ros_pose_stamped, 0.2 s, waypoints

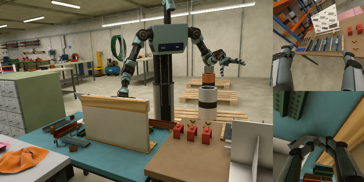R 370 -521 43, -5 -21 -98, 97 -25 0, 0, tips 0 -9 146, 12 9 147, -12 8 146. L 536 287 426, 91 -14 -39, -34 -79 -52, 126, tips 0 75 145, 12 -74 147, -12 -74 147. Base. Camera 1663 -600 614, -96 17 -23, 19 98 -6
right_pose: {position: {x: 0.3705, y: -0.5215, z: 0.0434}, orientation: {x: 0.787, y: 0.608, z: -0.084, w: 0.066}}
right_gripper: {position: 0.0005}
right_thumb: {thumb_x: 0.0000, thumb_y: -0.0091, thumb_z: 0.1460}
right_index: {index_x: 0.0115, index_y: 0.0086, index_z: 0.1465}
right_middle: {middle_x: -0.0115, middle_y: 0.0084, middle_z: 0.1464}
left_pose: {position: {x: 0.5360, y: 0.2868, z: 0.4263}, orientation: {x: -0.776, y: 0.305, z: -0.539, w: 0.121}}
left_gripper: {position: 0.1261}
left_thumb: {thumb_x: 0.0000, thumb_y: 0.0751, thumb_z: 0.1455}
left_index: {index_x: 0.0115, index_y: -0.0741, index_z: 0.1465}
left_middle: {middle_x: -0.0115, middle_y: -0.0741, middle_z: 0.1465}
base: {forward: 0.0000, left: 0.0000, turn_left: 0.000}

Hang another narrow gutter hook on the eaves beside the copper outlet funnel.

right_pose: {position: {x: 0.3705, y: -0.5215, z: 0.0554}, orientation: {x: 0.785, y: 0.611, z: -0.082, w: 0.062}}
right_gripper: {position: 0.0000}
right_thumb: {thumb_x: 0.0000, thumb_y: -0.0019, thumb_z: 0.1430}
right_index: {index_x: 0.0115, index_y: 0.0047, index_z: 0.1447}
right_middle: {middle_x: -0.0115, middle_y: 0.0048, middle_z: 0.1447}
left_pose: {position: {x: 0.5354, y: 0.2863, z: 0.4261}, orientation: {x: -0.775, y: 0.305, z: -0.539, w: 0.122}}
base: {forward: -0.0001, left: 0.0005, turn_left: 0.000}
